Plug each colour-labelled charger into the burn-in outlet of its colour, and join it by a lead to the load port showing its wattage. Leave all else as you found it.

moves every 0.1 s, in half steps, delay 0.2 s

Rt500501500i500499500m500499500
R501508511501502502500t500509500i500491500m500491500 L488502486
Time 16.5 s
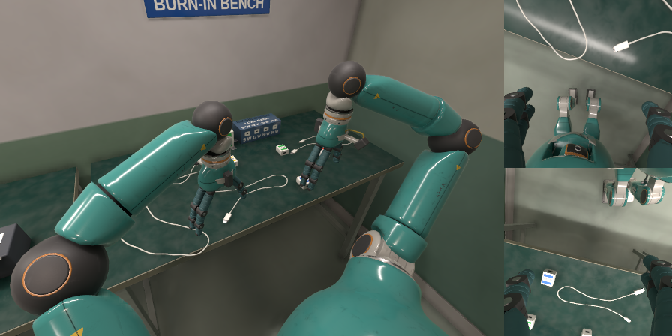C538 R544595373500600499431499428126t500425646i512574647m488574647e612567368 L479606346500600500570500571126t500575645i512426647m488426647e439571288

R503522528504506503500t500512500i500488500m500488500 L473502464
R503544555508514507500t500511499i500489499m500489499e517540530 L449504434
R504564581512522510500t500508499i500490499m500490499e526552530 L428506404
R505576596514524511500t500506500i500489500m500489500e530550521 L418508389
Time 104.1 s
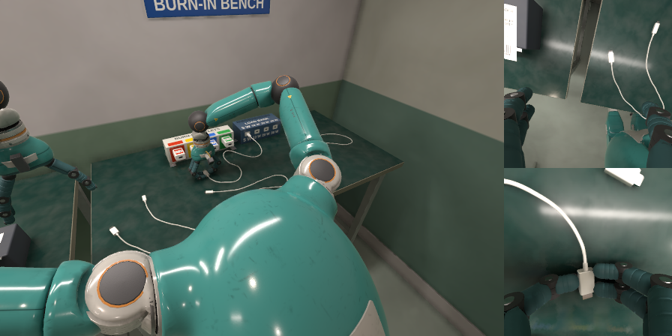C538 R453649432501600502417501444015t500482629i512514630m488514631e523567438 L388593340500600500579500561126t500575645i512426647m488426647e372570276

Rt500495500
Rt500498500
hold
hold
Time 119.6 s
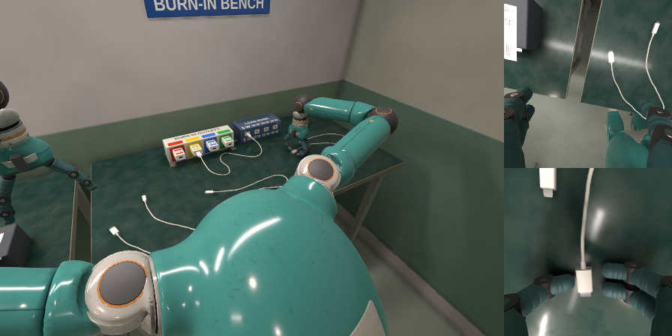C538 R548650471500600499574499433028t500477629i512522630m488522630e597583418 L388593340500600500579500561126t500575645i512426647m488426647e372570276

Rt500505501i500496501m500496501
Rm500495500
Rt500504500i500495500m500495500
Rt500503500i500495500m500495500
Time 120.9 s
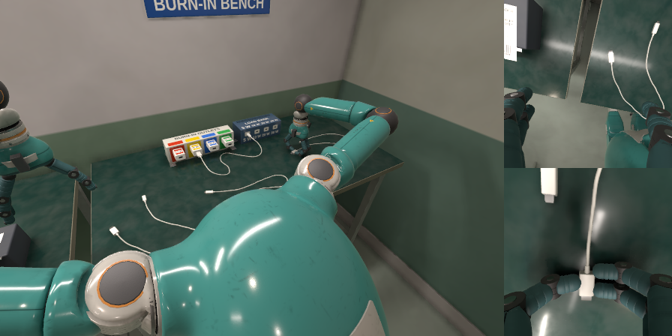C538 R549650472500600499574499433011t500484629i512513630m488512630e597583418 L388593340500600500579500561126t500575645i512426647m488426647e372570276

R496432496500520500500m500490495
R491410491500542500500e500502500
R487426487500564500500e499506503
R485456483501578502500t500513492i500488494m500489494e498498501
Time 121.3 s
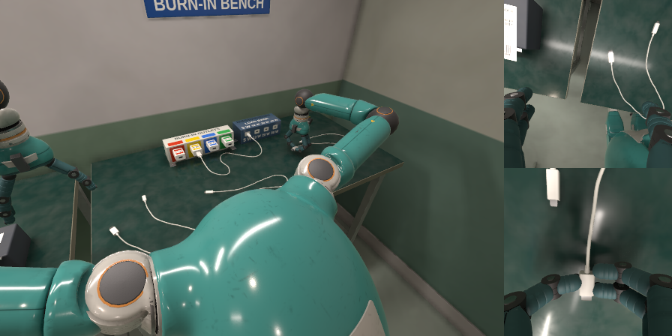C538 R548640471500600499567499426011t500485629i512513630m488512630e598583417 L388593340500600500579500561126t500575645i512426647m488426647e372570276

R482480482501584502500e498496501
R481492480498586501500
R477496480498586501500i500489494
R471500478500588500500
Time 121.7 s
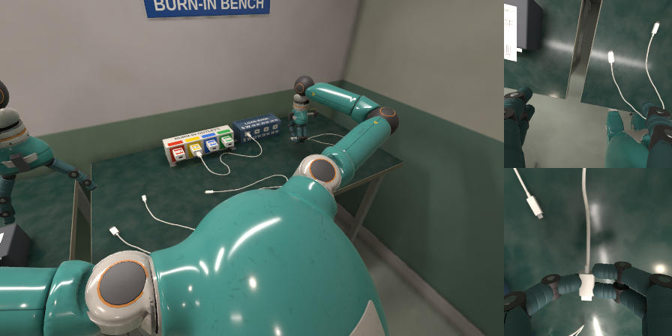C538 R544632468499600499516500401010t500485629i512512630m488512630e598583417 L388593340500600500579500561126t500575645i512426647m488426647e372570277

R458502474500588500500
R441502471501584502500
R415502469500570500500
R393502464498556501500
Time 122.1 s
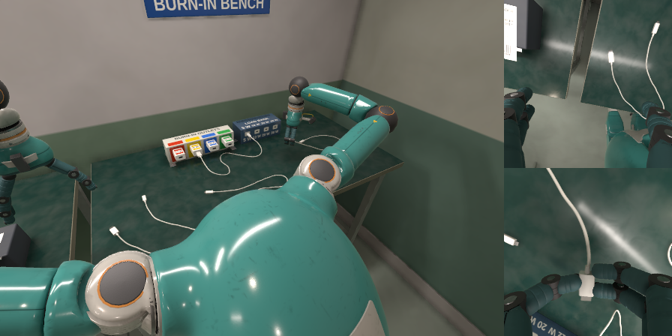C538 R537631463500600500454500411010t500485629i512512630m488512630e595581419 L388593340500600500579500561126t500575645i512426647m488426647e372570277

R380502461498542501500
R379500464500530500500e416466551
R378502467500526500500e405462547
R378502471498524501500e396466543
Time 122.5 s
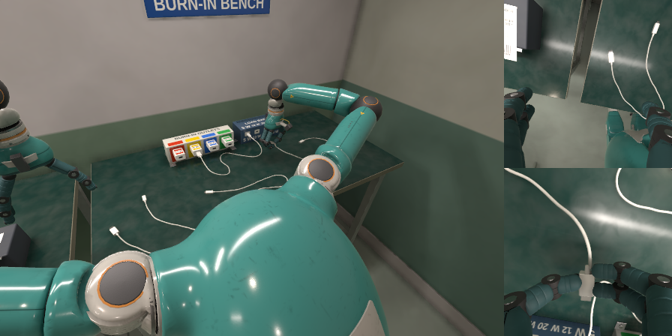C538 R514631456501600500424501434010t500485629i512512630m488512630e580575430 L388593340500600500579500561126t500575645i512426647m488426647e372570277

R380514493498522501500t500512493i500491495m500490495e389474537
R392522516498516501500t500510495i500492496m500492497
R426524530498510501500t500511494i500491495m500491496
R462520532t500513493i500490495m500490495
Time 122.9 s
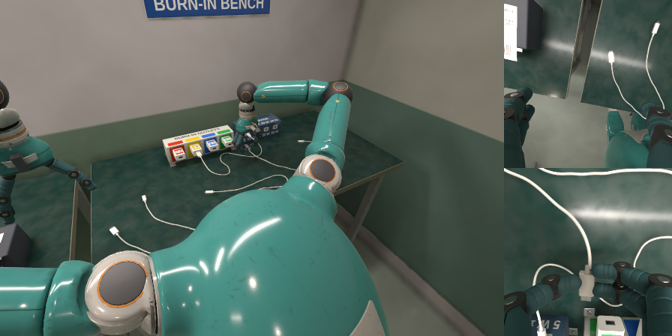C538 R491632452502600500415502447010t500485629i512512630m488512630e562570437 L388593340500600500579500561126t500575645i512426647m488426647e372570277

R488510521t500513492i500489494m500489494
Rt500510494i500492496m500492496
R501500502t500509495
hold
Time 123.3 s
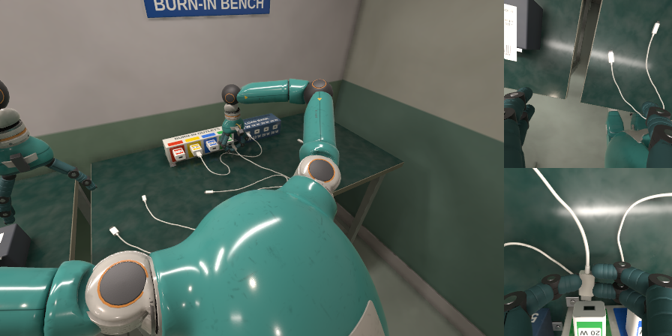C538 R480636458502600499413502451010t500485629i512512630m488512630e551570440 L388593340500600500579500561126t500575645i512426647m488426647e372570277

hold
R497500504505494497500
R494500505509490496500
R492502506509490496500
